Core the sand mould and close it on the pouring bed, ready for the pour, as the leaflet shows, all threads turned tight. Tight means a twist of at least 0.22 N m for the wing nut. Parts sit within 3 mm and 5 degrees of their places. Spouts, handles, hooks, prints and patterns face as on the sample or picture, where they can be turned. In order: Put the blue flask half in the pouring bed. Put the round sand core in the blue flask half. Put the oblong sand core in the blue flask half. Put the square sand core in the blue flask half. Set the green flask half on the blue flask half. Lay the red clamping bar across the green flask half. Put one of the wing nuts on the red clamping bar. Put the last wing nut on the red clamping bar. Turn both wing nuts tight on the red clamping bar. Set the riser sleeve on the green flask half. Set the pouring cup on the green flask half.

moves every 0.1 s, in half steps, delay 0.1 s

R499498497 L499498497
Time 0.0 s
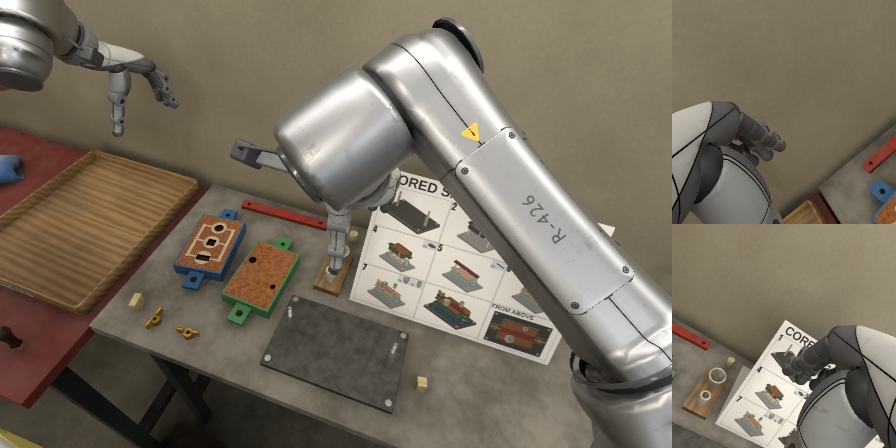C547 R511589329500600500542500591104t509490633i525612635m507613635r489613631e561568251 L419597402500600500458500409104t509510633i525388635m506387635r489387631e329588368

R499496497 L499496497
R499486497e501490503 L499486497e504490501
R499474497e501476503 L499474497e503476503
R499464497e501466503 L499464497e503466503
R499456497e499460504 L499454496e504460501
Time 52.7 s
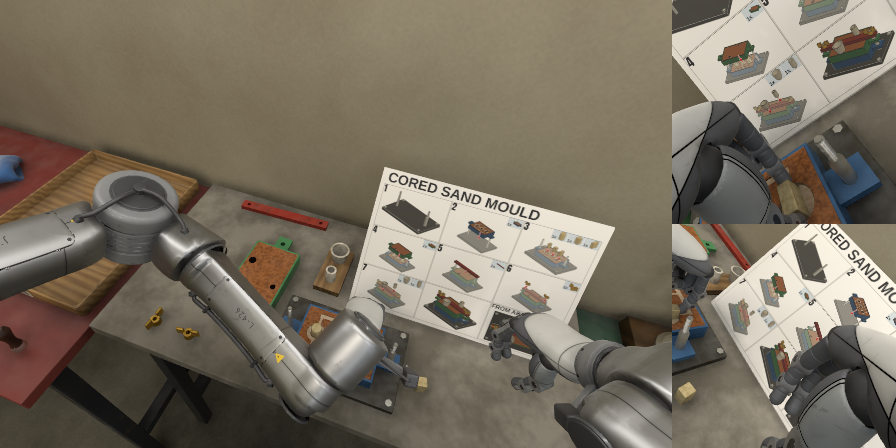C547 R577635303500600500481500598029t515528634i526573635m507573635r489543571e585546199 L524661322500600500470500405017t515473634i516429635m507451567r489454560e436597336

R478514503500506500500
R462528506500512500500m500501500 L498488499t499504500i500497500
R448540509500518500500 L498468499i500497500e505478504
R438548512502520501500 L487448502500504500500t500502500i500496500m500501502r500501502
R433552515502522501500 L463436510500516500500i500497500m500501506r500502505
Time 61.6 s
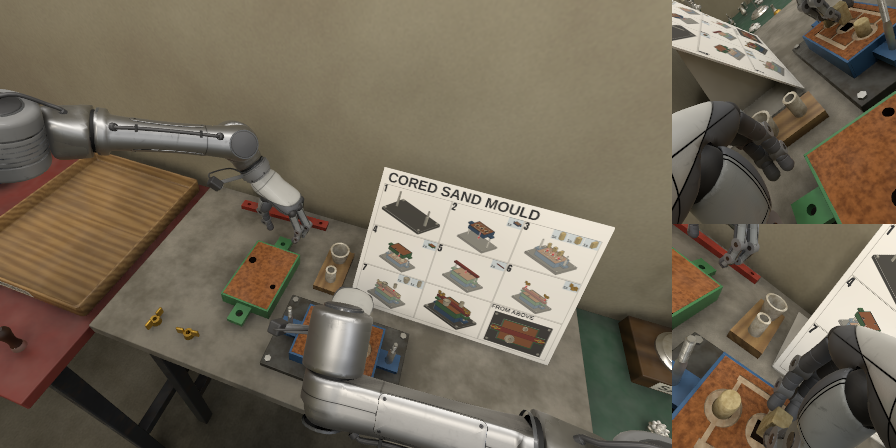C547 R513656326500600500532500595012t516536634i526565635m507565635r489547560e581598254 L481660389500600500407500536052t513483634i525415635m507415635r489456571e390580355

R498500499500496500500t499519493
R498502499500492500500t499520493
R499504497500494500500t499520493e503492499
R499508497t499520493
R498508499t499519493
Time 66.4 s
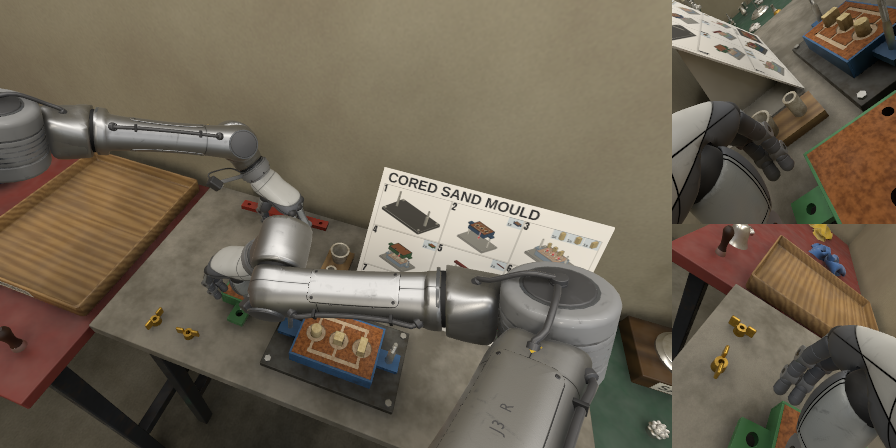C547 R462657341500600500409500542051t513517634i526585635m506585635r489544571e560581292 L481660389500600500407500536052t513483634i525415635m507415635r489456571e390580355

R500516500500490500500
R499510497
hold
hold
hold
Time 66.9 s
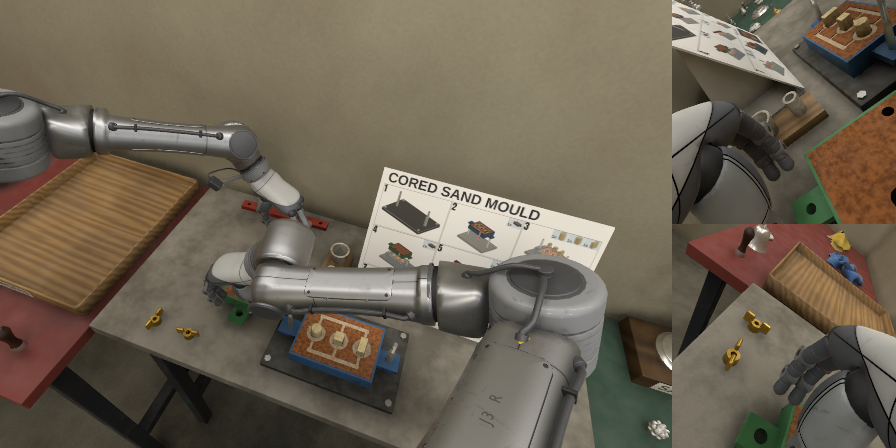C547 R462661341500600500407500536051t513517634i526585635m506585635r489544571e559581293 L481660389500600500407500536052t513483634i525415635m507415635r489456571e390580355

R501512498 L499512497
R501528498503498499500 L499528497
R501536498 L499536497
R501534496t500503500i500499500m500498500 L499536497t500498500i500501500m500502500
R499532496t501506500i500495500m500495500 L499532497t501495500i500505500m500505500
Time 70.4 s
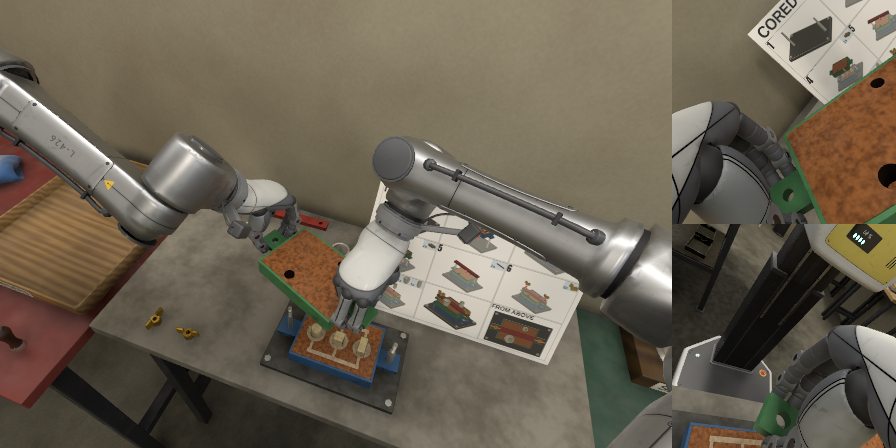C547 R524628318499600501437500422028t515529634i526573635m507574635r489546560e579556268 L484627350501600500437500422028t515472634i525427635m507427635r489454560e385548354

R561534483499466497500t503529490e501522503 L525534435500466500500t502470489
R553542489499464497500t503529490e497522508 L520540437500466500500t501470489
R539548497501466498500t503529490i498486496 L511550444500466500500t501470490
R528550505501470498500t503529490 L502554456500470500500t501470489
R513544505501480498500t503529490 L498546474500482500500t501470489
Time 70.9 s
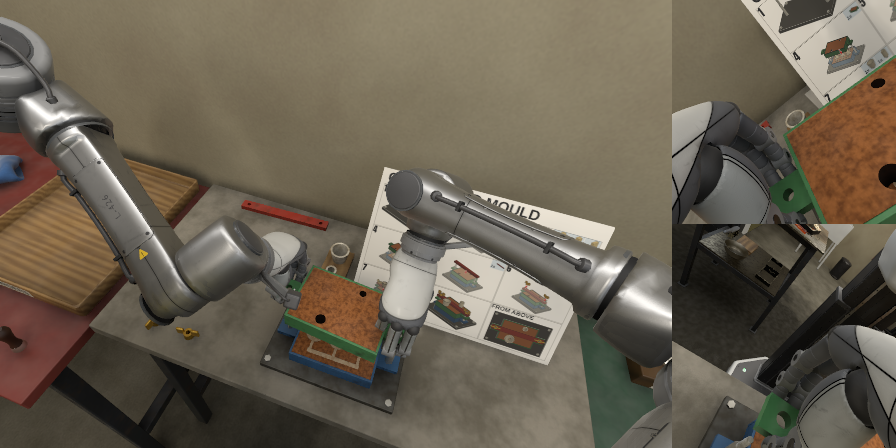C547 R537640317498600501462500407028t515529634i526573635m507574635r489546560e579561268 L489639335501600500462500407028t515472634i525427635m507427635r489454560e404557354

R502534501t503529490 L496534492t501470489
R497516497t503529490 L494516498t501470489e504508499
Rt503529490 Lt501470489e500496500
Rt503529490 Lt501470489
Rt503529490 Lt501470489
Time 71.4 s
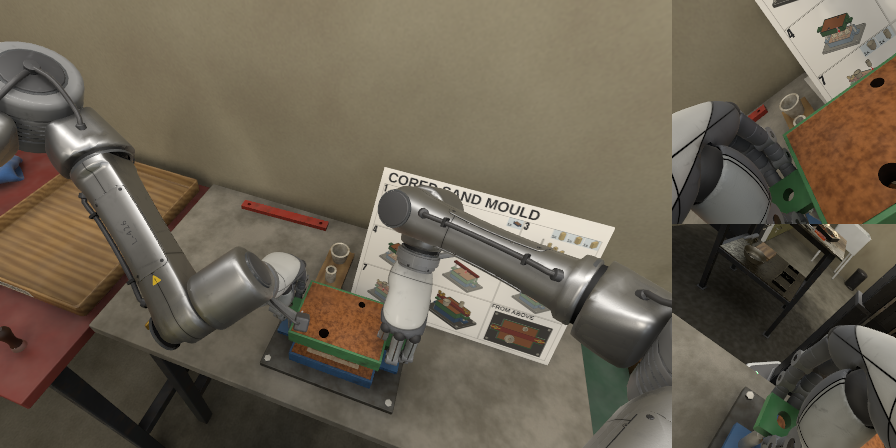C547 R538647317499600500468500405028t515529634i526573635m507574635r489546560e578566270 L489646333501600500467500405028t515472634i525427635m507427635r489454560e410564353

Rt503529490 Lt501470489i499515496
R496496499501502498500t503529490 L496496505t501470489
R494500500t503529490 L494500506500502500500t501470489i498515496
R494502498498502499500t503529490 L494502504t501471490
R496504499t503529490 L495504502500502500500t501472490
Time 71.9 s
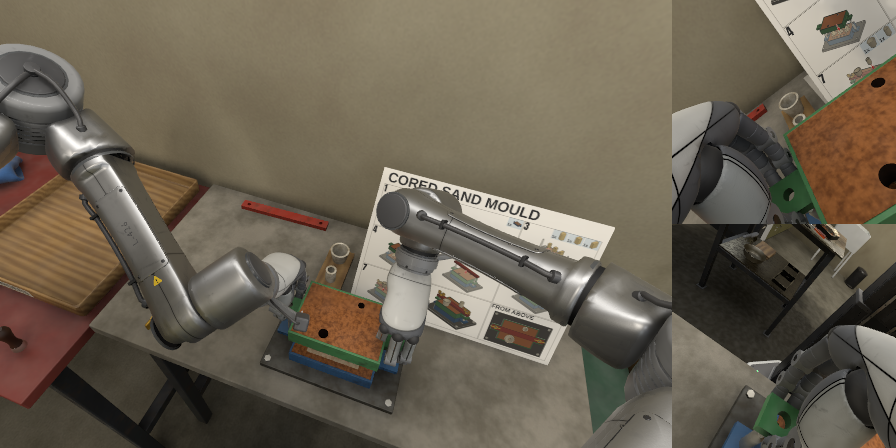C547 R537648317499600500467500405028t515529634i526574635m507574635r489546560e578567271 L489648334501600500467500406028t515472634i526427635m507427635r489454560e409565353

R499508497t503529490 L496508501t501472490i498514496
R499512497t503529490 L496514499t501472490
R499520497t503529490 L496522501t501472490
R497528497t503529490 L496528501t500473491
R496532499t503529490 L496532501t500473491
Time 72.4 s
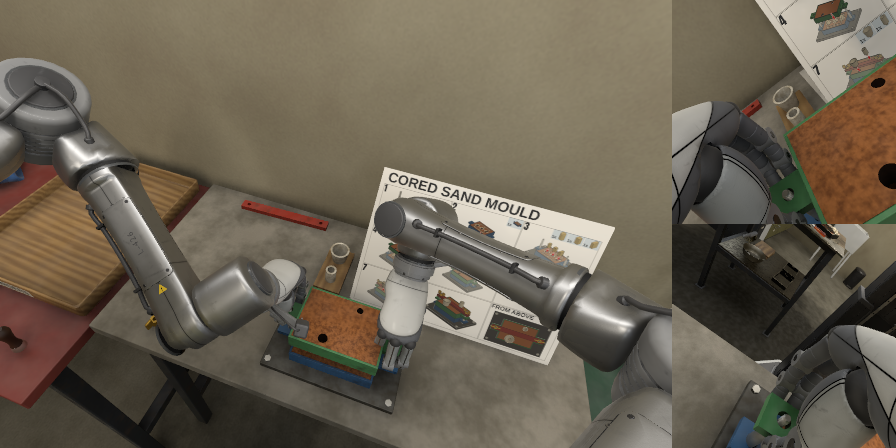C547 R538653317499600500467499406028t515529634i526573635m507574635r489546560e577570271 L489653334500600500467500406028t515472634i526427635m507427635r489454560e410569353

R496530499t502529490 L496532501t500473491e498524499
R497520497t502529490 L496522501t500473491m499514495e503514499
R497510497t502529490e496510505 L496512501t500472490e503510499
R499502497t502529490e496502505 L496502501t500472490e500504500
Rt502528490e495500507 L496500501t500472490
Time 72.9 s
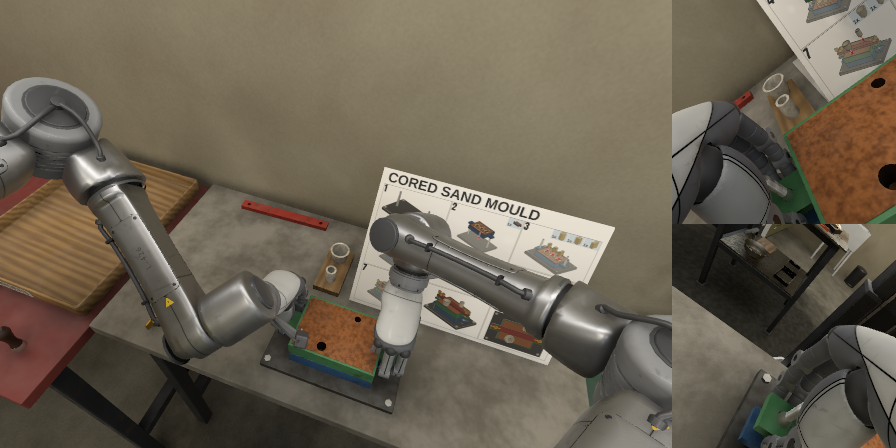C547 R537661317499600500467500406028t515529634i526573635m507574635r489546560e576575272 L489660334501600500467500406028t515472634i525427635m507427636r489454560e410574352

Rt502529490 Lt500472490m500515494
Rt502529490 Lt500472490
Rt502529490 Lt500471490
Rt502529490 Lt500471490
R499502497t502522493i499489497m499489496 L496502499t500478493i499511497m499511496
R499500497t500508498i500496499m500496499 L496500499t500492498i500504499m500504499
R498496499t500499500i500501500m500501500 L496498501t500501500i500499500m500499500
hold
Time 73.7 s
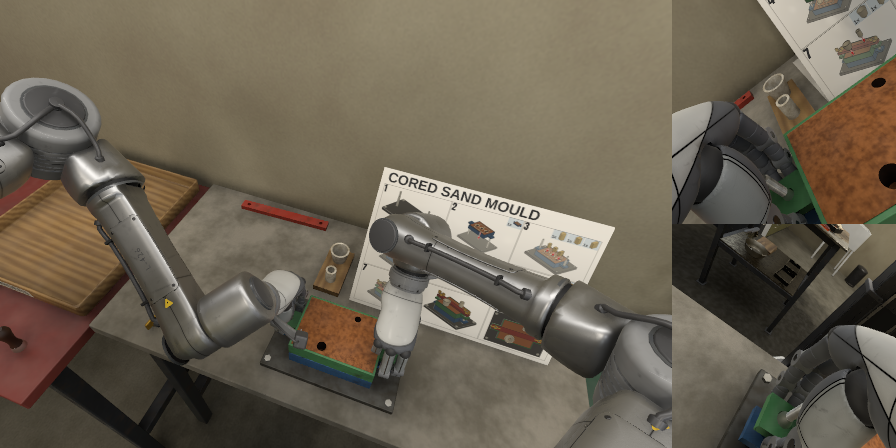C547 R538661317500600500467500406030t515528634i526574635m507574635r489546560e576575272 L489660334501600500467500406030t515473634i526427635m508427636r489454560e411574352

Ri500501500m500501500 L496498499i499499500m500499500
Rt500499500 Lt500500499i500499500m500499500
Rt500497500i500503500m500502500 Lt500502500i500497500m500497500
Rt499492500i500507500m500507500r500499503 Lt499506500i500494500m500494500r500501503
R497496497t499492500i500508500m500508500r500499506 L496496499t499508500i500492500m499492500r500501505
R497482497i500505500m500505500r500499506 L496482499t499505500i500495500r500501506
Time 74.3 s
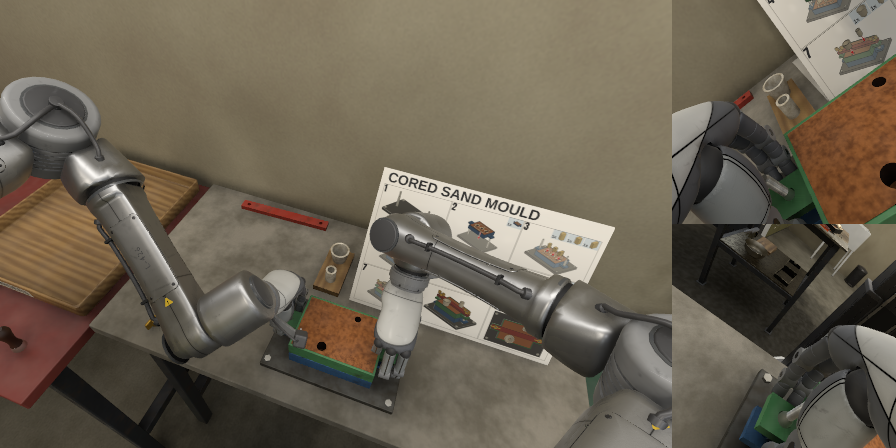C547 R538661317500600500467500406042t514522634i526581635m507580635r489546562e576575272 L489660334500600500466500406040t514478634i526421636m508421636r489454561e410574352

R496464499t500498500i500501500m500501500r500499506 L499462497r500501506
R496440499r500499505 L499438497r500501505
R504424495500504500500r500499504 L496422499r500501505e490440503
R525424488500524500500e517452468 L496428499r500501503
R553432476500546500500 L499444497
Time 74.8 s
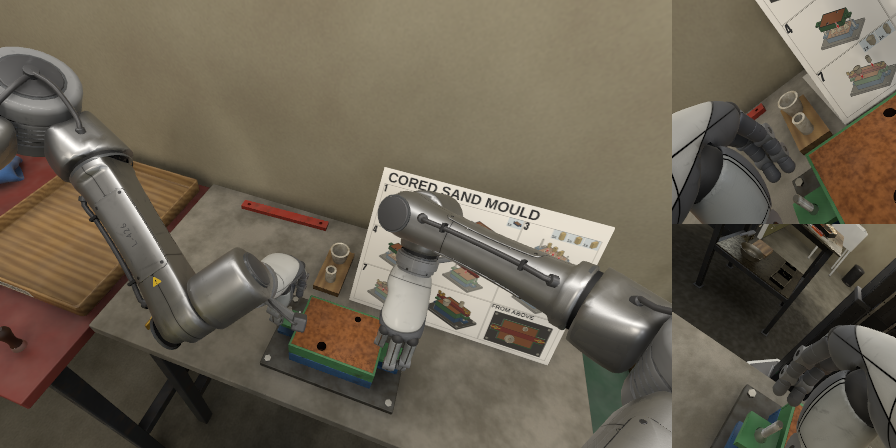C547 R539647317499600500464500407048t513519634i526583635m507583635r489544570e578568270 L489646334501600500466500406048t513482634i526418636m507417636r489456570e409565353

R572440470500556500500 L501470498
R579448468500558500500 L501490498
R581454469498558499500
R581460467498558499500e518472424
R581470467500556500500e514478431
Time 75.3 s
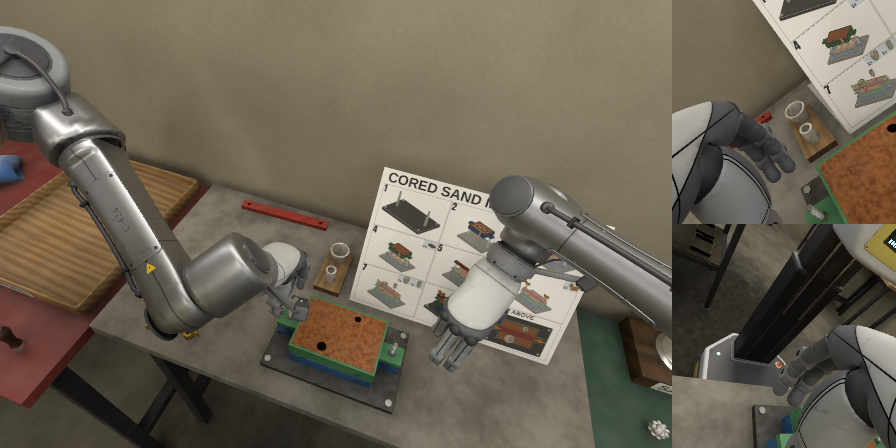C547 R560632309500600500421500439048t513519634i526583635m507583635r489544571e587557248 L489641334500600500466500406048t513482634i526418636m507417636r489457571e408560353

R577482467500552500500e509484437
R560506472500544500500
R540524482500534500500
R518528491500522500500
R503522497501514498500
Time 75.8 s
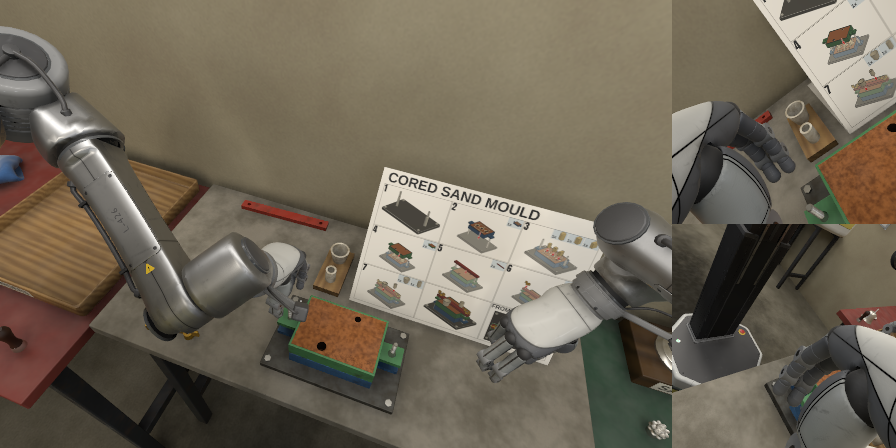C547 R577633302499600500403499476048t513519634i526583635m507583635r489544571e589554232 L489641334500600500466500406048t513482634i526418636m507417636r489457571e408560353

R496510499
R496500499500502500500
hold
hold
hold
hold
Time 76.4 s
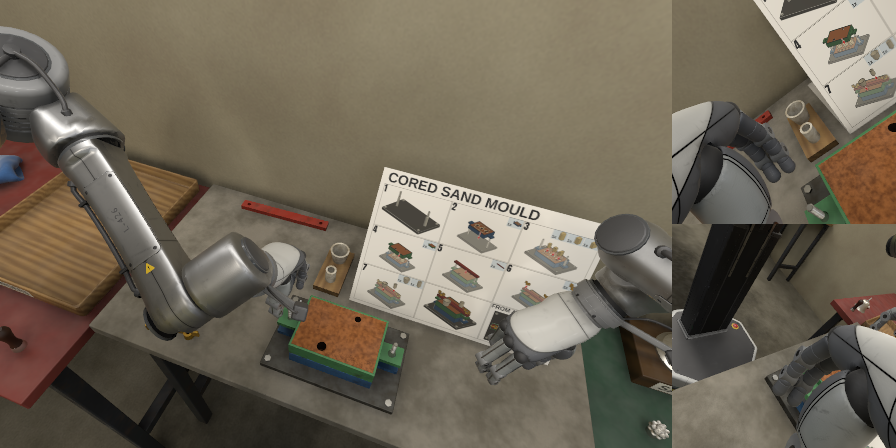C547 R577636302500600500402500481048t513519634i526583635m507583635r489544571e589555231 L489641334500600500466500406048t513482634i526418636m507417636r489457571e408560353

L496498501
R494496500
hold
hold
hold
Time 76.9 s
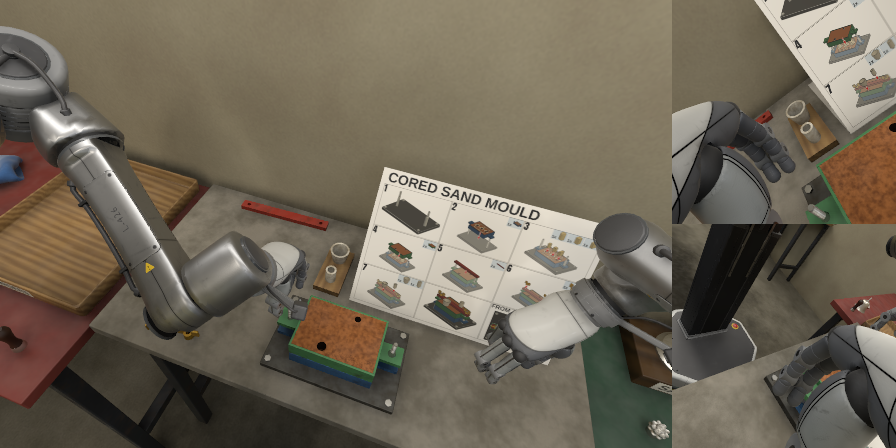C547 R577635302500600500402500481048t513519634i526583635m507583635r489544571e589555231 L489641334500600500466500406048t513482634i526418636m507417636r489457571e407560353

Lt500497501i500495500
Lt503481501i501476498m500488502r500501507
Lt508452494i502455490m500464501r498491536
Lt513431478i503442476m499439490r494447557
Lt513436469i502457475m498441480r492399534
Lt510457470i501478484m498462480r494399495
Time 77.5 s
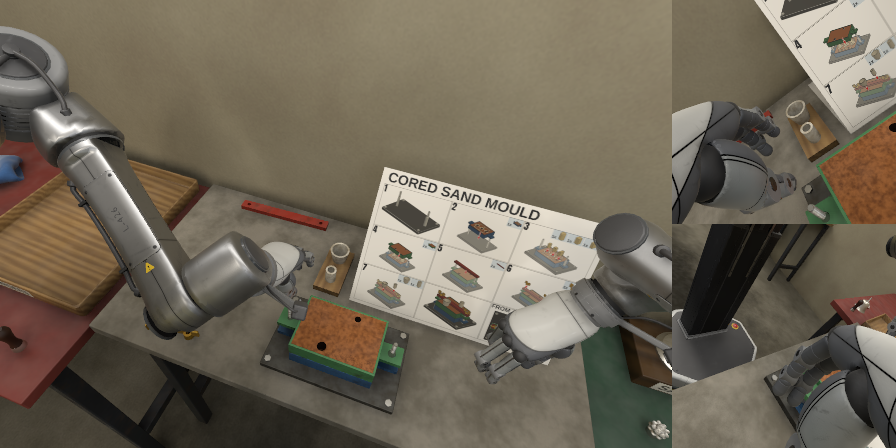C547 R577635302500600500402500481048t513519634i526583635m507583635r489544571e589555231 L489641334500600500466500406045t523425624i528362620m506366633r485428625e407560353

Lt504482484i500491491r498439474
Li500497498m499498498
Lt499503501i501507506m500528516r500506505
Lt499507502i502516514m500586512r503553525
Lt498514500i502527519m501609468r507602503
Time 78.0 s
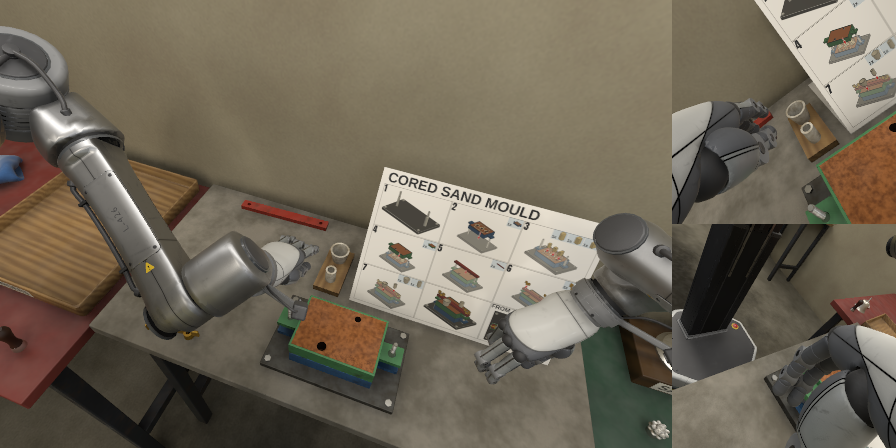C547 R577635302500600500402500481048t513519634i526583635m507583635r489544571e589555231 L489641334500600500466500406026t530398603i529353613m505360629r481351612e407560353

Lt497515501i502522514m501579439r508599450
Lt498511499m501528446r504556433
Lt499506500i500508504
Lt500501497m500500494r500499487
Lt500501500
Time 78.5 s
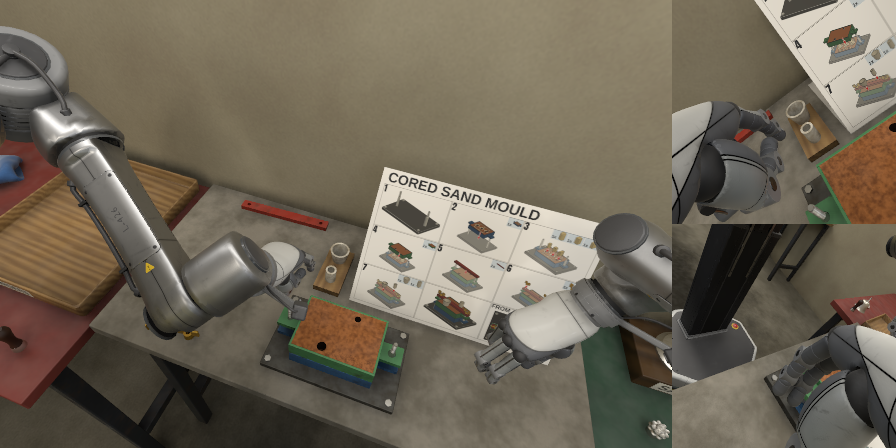C547 R577635302500600500402500481048t513519634i526583635m507583635r489544571e589555231 L489641334500600500466500406000t527414601i531380631m506457575r489459564e407560353

L490504509m500500497r500500499
L476510526498500499500t500501501
L458518547496498501500
L447526566m500500497e432506512
L443530578496498501500
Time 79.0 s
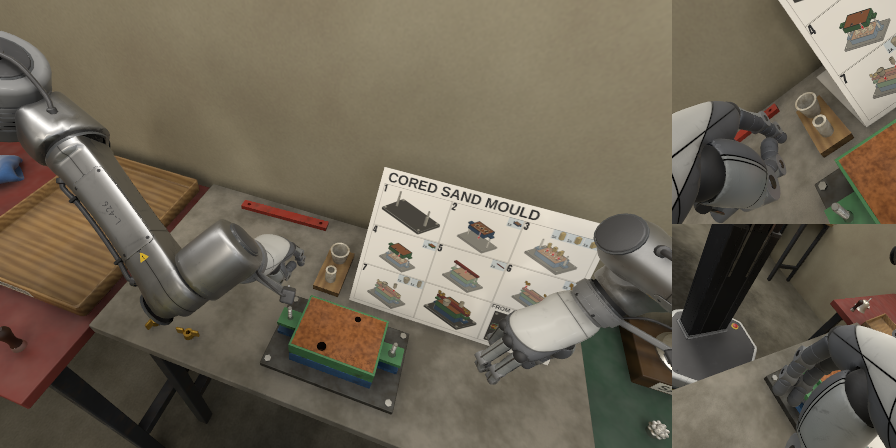C547 R577635302499600500402500481048t513519634i526583635m507583635r489544571e589555231 L483644342500600498467498406000t527414602i531381631m505457574r489459563e400561355

L446528583495498502500
L453530587495498502500m501500497
L460528592497498501500e451506502
L467526594497498501500
L476522600496498501500
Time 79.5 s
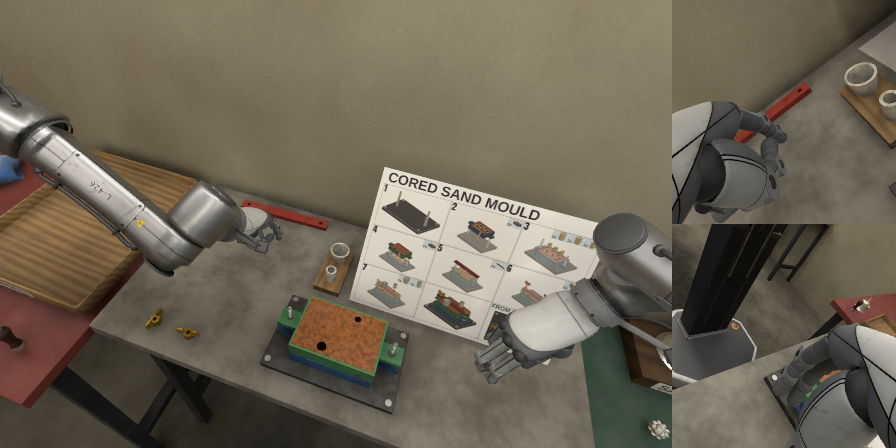C547 R577635302500600500402500481048t513519634i526583635m507583635r489544571e589554231 L470653367498600493469493405000t527414602i531381631m506457572r489459563e383563356

L486520601496498501500e496508501
L496518602497498501500e515512501
L506514599498498499500e531514502
L513510591498498499500
L515508573498498499500
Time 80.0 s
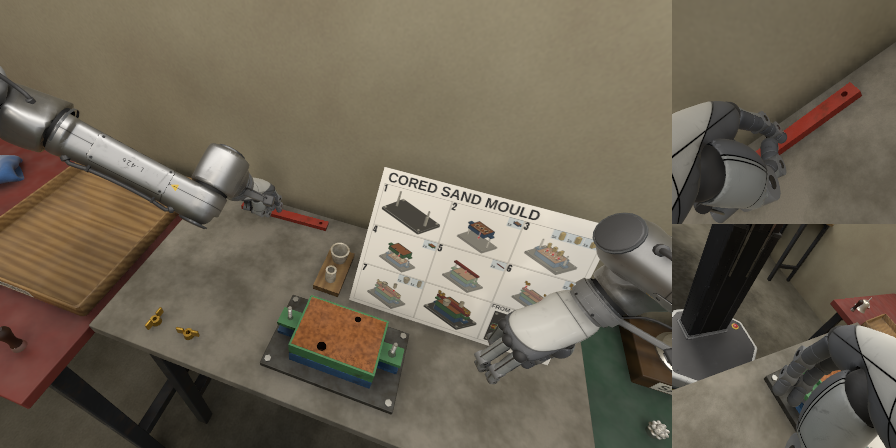C547 R577635303500600500402500481048t513519634i526583635m507583635r489544571e590553231 L470659397496599488470487405000t527414602i531381631m506456572r489459563e385566356

L515508550
L512500534
L507500523500500500500
L504498514
hold
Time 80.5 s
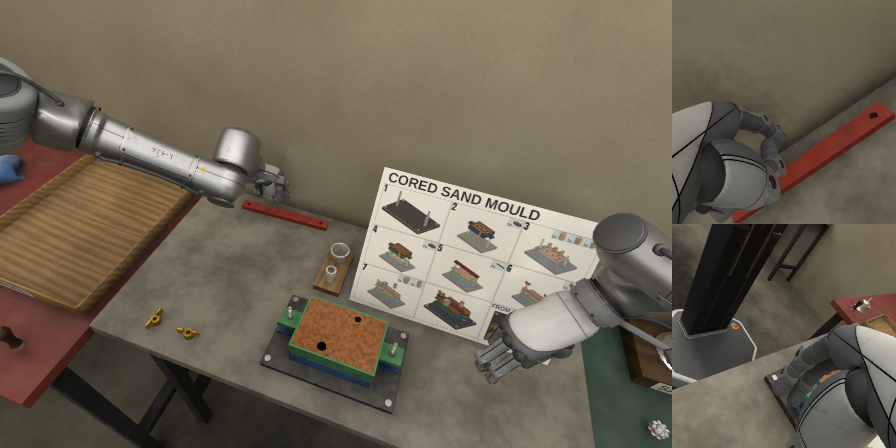C547 R577635302500600500402500481048t513519634i526583635m507583635r489544571e590554231 L472660407496599486471486405000t527414602i531381631m506456572r489459563e390568356

hold
hold
hold
Re500514506 L496518499502498501500
L496538499
L496542499
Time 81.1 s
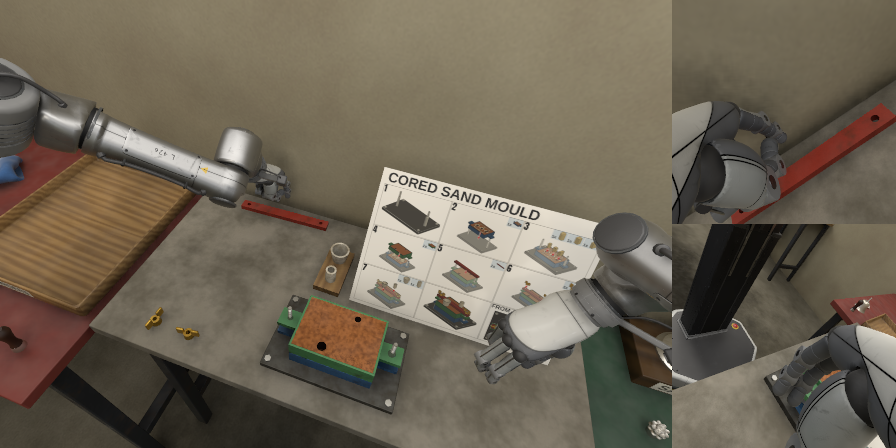C547 R577636302500600500402500481048t513519634i526583635m507583635r489544571e590555231 L472663407496599487471487405000t527414602i531381631m506456572r489459563e392572356

L496532499
L497528497500500500500
L497522497
L494512487
L491504478
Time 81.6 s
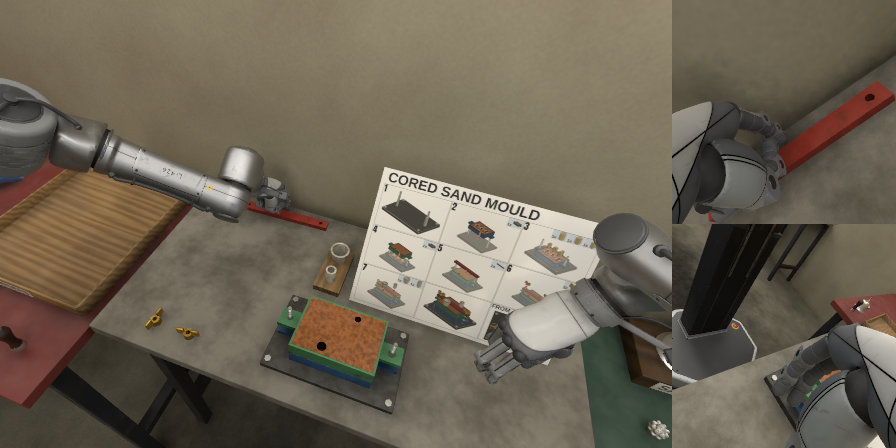C547 R577635302500600500402500481048t513519634i526583635m507583635r489544571e590555231 L472671406496599487472486405000t527414602i531381631m506456572r489459563e392578355

L488498473
L489498471e491496501
L489498471e497492501
L488498473i500504501e496494501
L490498473e489504500
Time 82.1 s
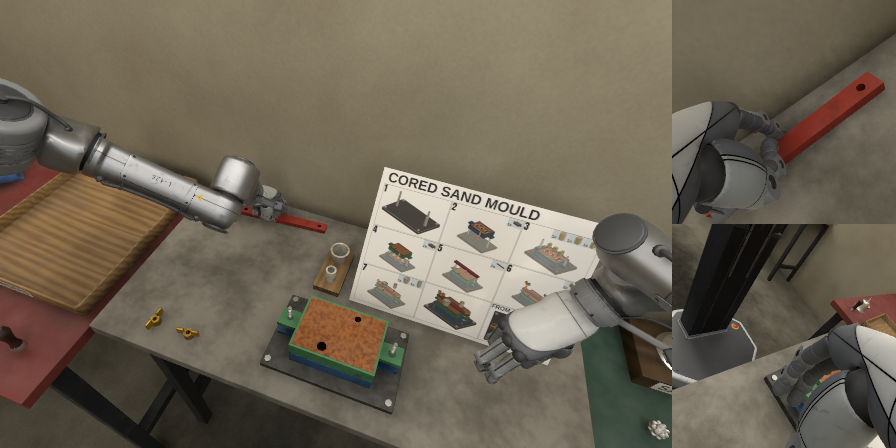C547 R577635303500600500402500481048t513519634i526583635m507583635r489544571e590554231 L470671400496599487472487405000t527414602i531379630m506456572r489459563e388576356

L492496474i499505502e489506500
L494484485i499505502e496492501
L497470497i500506502e502478501
L496456499
L498444499i500499500
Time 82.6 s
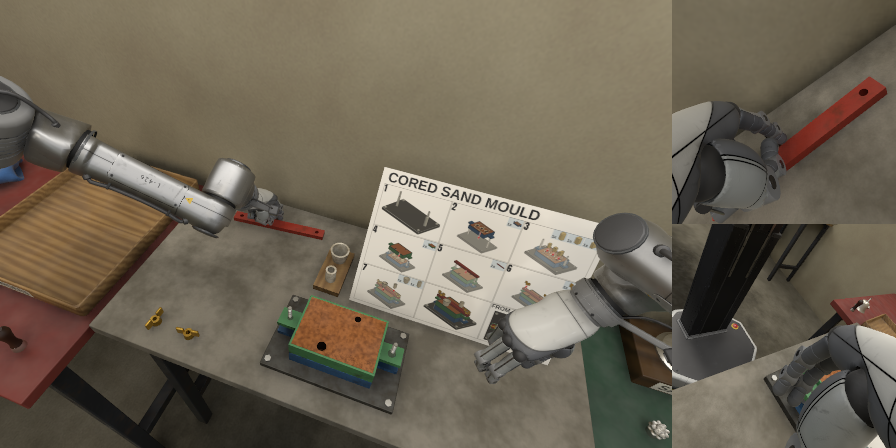C547 R577635302500600500402500481048t513519634i526583635m507583635r489544571e589555231 L469667396496599487472487405000t527414602i531384632m506456572r489459563e385572356

L497436497i500497499
L497432497
L497444497e503460499
L496460499m500500498
L498480499
